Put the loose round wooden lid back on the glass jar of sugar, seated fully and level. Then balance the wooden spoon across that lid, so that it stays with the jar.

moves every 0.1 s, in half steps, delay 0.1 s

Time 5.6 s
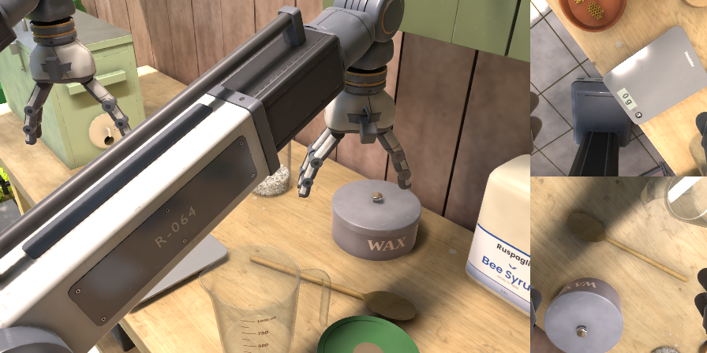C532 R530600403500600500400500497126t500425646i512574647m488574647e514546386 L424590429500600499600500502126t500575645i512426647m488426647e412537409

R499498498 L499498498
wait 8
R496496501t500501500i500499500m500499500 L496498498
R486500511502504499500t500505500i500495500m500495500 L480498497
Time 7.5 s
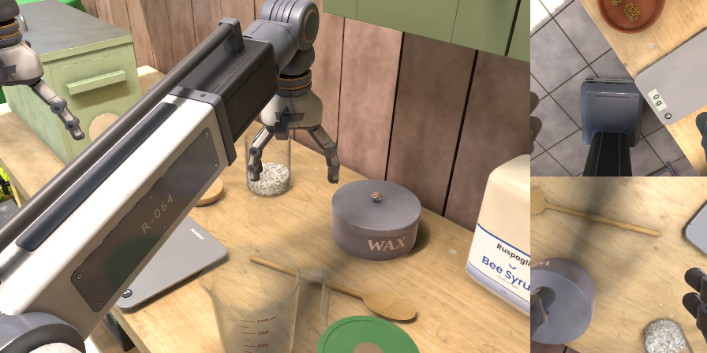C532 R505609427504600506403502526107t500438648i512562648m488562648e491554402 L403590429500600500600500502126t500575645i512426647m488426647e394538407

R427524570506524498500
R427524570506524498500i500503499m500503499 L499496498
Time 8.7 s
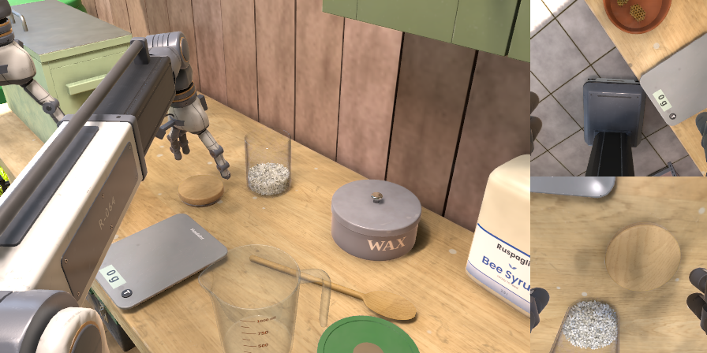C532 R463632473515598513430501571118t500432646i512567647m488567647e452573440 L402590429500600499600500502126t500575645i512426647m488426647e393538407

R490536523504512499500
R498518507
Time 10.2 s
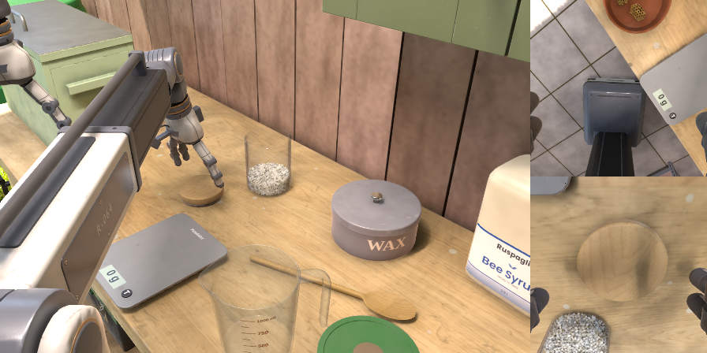C532 R462639476517598515434500575118t500432646i512567647m488567647e450580443 L402590428500600499600500502126t500575645i512426647m488426647e393537407

R495538504502500499500t500505500i500496500m500496500
R498534501t500513500i500488500m500488500
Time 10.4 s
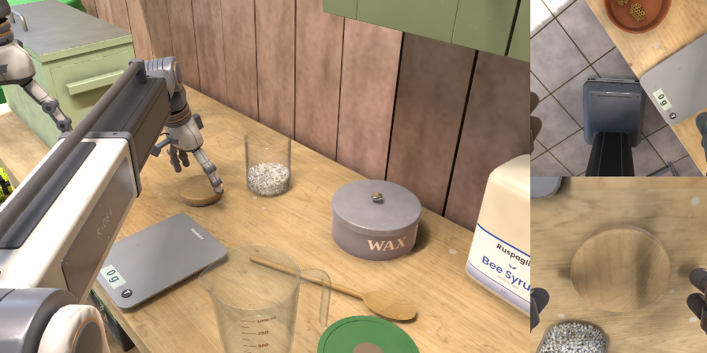C532 R461642477517598515434500575118t500432646i512567647m488567647e450582443 L402590429500600499600500502126t500575645i512426647m488426647e393537407

R499528498
R499516498t500508500i500489500m500489500
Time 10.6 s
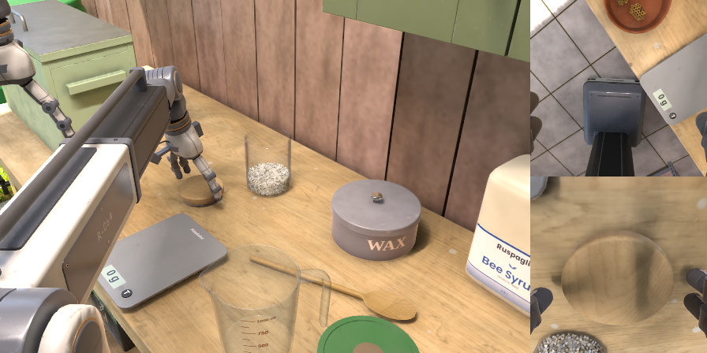C532 R461647477517597515434500575102t500440646i512559647m488559647e449587443 L402590429500600499600500502126t500575645i512426647m488426647e393537407

Rt500505500i500489500m500489500
Rt500494500i500499500m500499500
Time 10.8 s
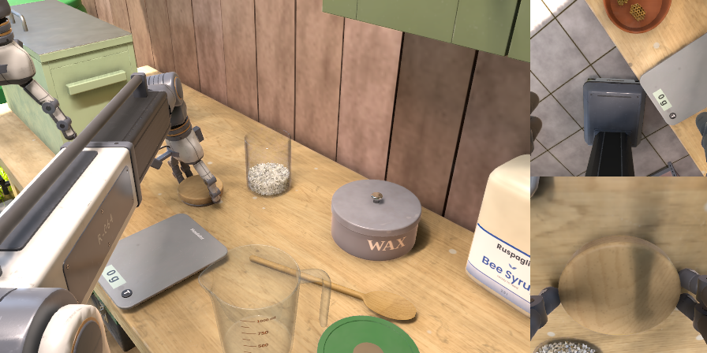C532 R461649477517597515434500575095t500443646i512555647m488555647e449588443 L402590429500600499600500502126t500575645i512426647m488426647e393537407

R500496497t500505502i500495501m500494501
Rt500518502i500489501m500488501
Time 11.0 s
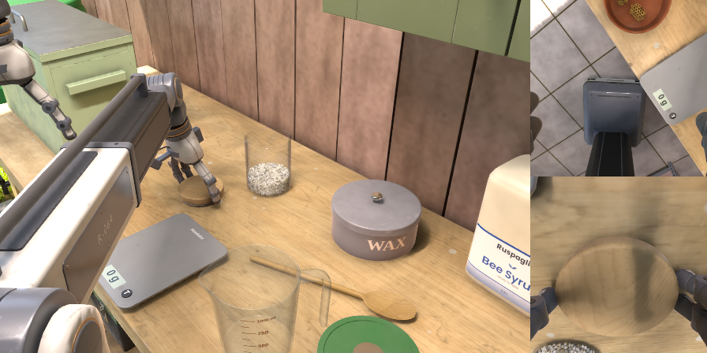C532 R461649477517597515434500575097t500440646i512553647m488554647e449588443 L402590429500600499600500502126t500575645i512426647m488426647e393537407

Rt500526501i500481500m500480500
Ri500481500
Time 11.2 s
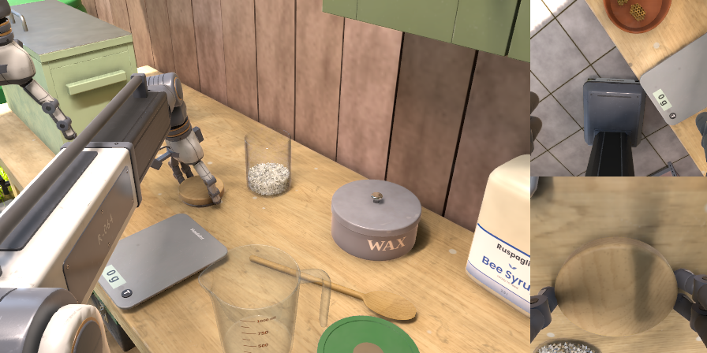C532 R461649477517597515434500575093t500442647i512552647m488553647e449588443 L402590429500600499600500502126t500575645i512426647m488426647e393537407

Rt500527498i500476498m500475498
R499494498
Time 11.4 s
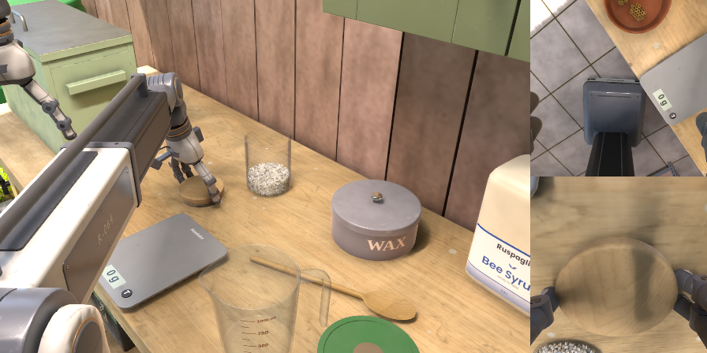C532 R461649477517597515434500575092t500443647i512551647m488552647e449587443 L402590429500600499600500502126t500575645i512426647m488426647e393537407

R500478497t500528498
R500456497m500477499
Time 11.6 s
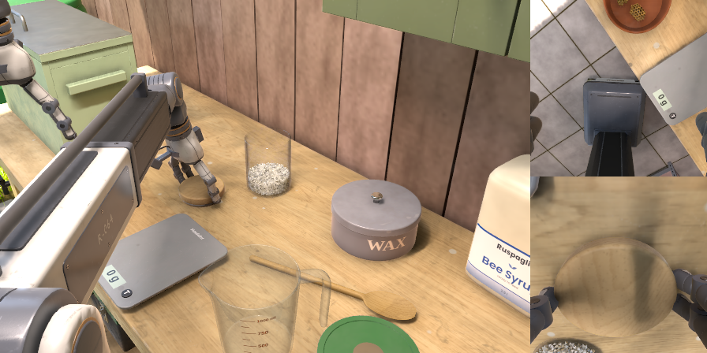C532 R461647477517597515434500575091t500442646i512550647m488551647e449586443 L402590429500600499600500502126t500575645i512426647m488426647e393537407

R502428499
R503404500
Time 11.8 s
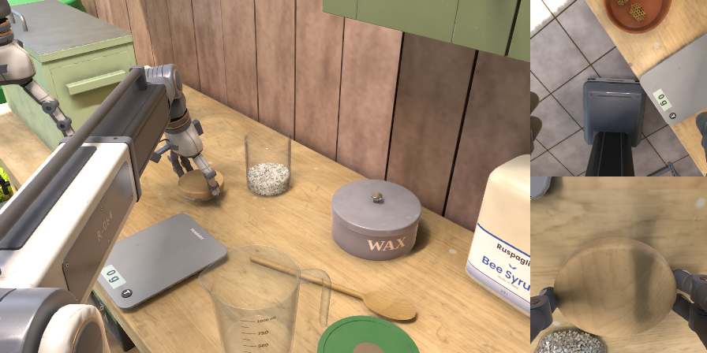C532 R461640477517597515434500575091t500442646i512550647m488551647e449581443 L402590429500600499600500502126t500575645i512426647m488426647e393537407

R504392499
R510392500
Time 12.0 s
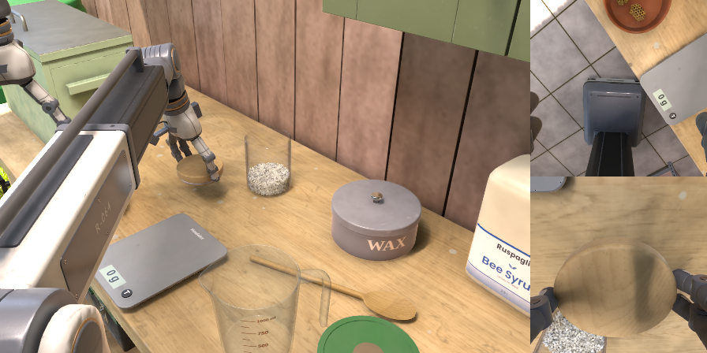C532 R462629477517597515434500575091t500442646i512550647m488551647e450571443 L402590429500600499600500502126t500575645i512426647m488426647e393537407

R529400506
R553414510
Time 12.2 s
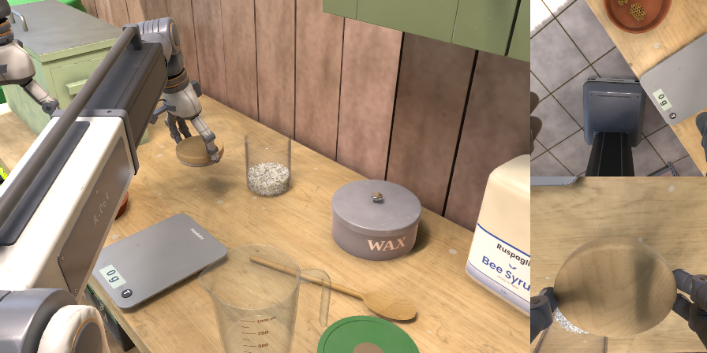C532 R464619478517597515434500575091t500442646i512550647m488551647e452562444 L402590428500600499600500502126t500575645i512426647m488426647e393537407

R578444517
R596472521
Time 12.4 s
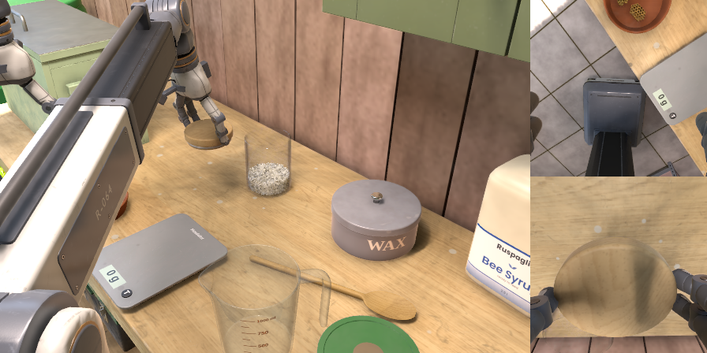C532 R472612480517597515434500575091t500442646i512550647m488551647e459557446 L402590428500600499600500502126t500575645i512426647m488426647e393537407

R602490523
R601496522
